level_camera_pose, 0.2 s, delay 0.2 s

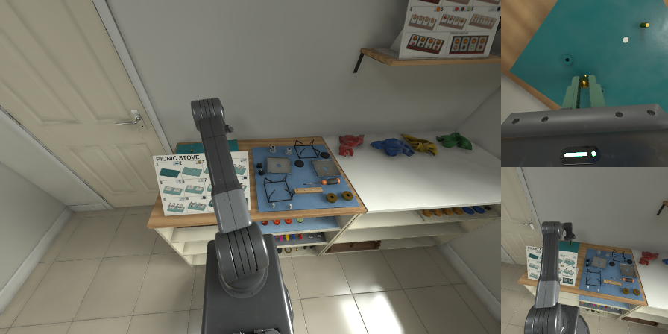R -179 676 852, 1 100 0, -51 0 -86, 13. Base. Head -6 46. Camera 759, 0 72 69, 100 0 0
R455669463501600500449500414013 B500500500 E500500

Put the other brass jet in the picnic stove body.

R455670463500600500449500414000
